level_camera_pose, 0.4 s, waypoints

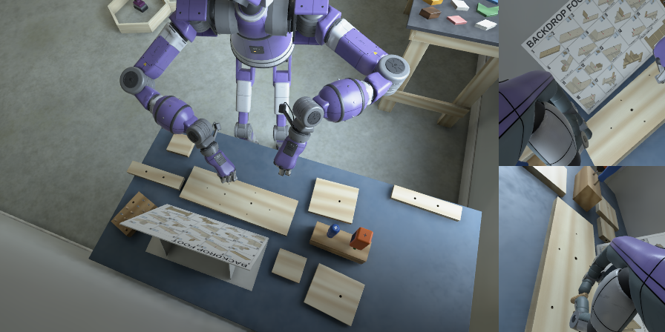R -175 1118 457, -11 97 -22, 75 -6 -66, 0, tips 18 36 106, 19 54 107, 7 45 63, -10 43 56. L 36 970 432, 0 100 0, 53 0 85, 0, tips 21 -44 80, 18 -48 125, 6 -44 75, -10 -40 66. Base. Camera 1194, -7 91 41, 100 8 0
R456780364489597478575494434000t500500500i500500500m500500500r500500500 L509743358500600500553500585000t500500500i500500500m500500500r500500500 B500500500

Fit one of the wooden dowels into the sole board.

R475781346494597475587493451000t501505498i501494497
